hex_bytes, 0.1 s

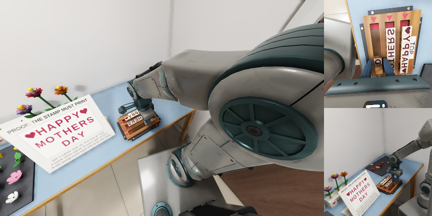R -82 486 298, 0 100 0, -56 0 83, 32. Camera 531, 0 79 62, 100 0 0

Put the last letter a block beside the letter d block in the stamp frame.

76F8737A77FF7F88F6B5F
